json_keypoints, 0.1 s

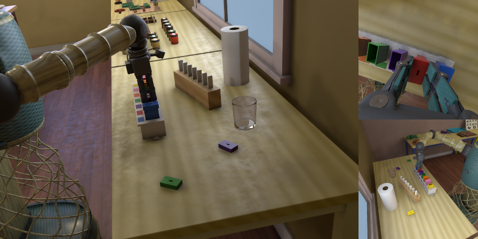R 662 -213 125, 5 12 -99, 16 -98 -12, 30. Camera 801 -1383 604, -3 89 -45, 99 -2 -11
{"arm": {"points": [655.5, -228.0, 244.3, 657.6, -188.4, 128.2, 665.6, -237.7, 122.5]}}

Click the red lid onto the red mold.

{"arm": {"points": [658.5, -225.6, 243.9, 661.4, -190.6, 127.3, 667.8, -230.5, 122.6]}}
